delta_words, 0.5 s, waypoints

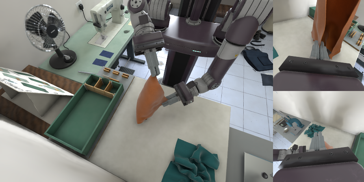R 47 335 289, 22 47 -86, -97 1 -25, 2. L 108 566 297, -89 38 -27, -29 0 96, 6. Base. Camera 657, -3 84 54, 100 4 0

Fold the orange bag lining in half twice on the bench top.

R left 23 up 25 away 50 tipnear 1 ccw 12 close 2 L right 38 up 73 near 10 tipaway 1 cw 12 tipright 7 close 6
